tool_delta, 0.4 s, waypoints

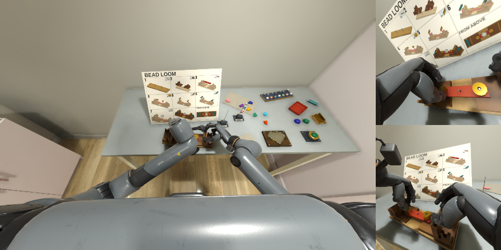R 91 568 317, -75 65 13, -2 -22 98, 26, tips 20 29 122, 26 72 125, 6 72 123, -13 40 65. L -46 583 341, 1 100 0, 37 0 -93, 31, tips 17 -23 124, 26 -71 125, 6 -70 124, -13 -40 67. Base. Camera 650, 0 83 55, 100 0 0

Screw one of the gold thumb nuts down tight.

R484493511503499503505t497494501i500500500m500499502r500500500 L500501516500499494499t500500500i500501500m500500500r500500499 B500500501
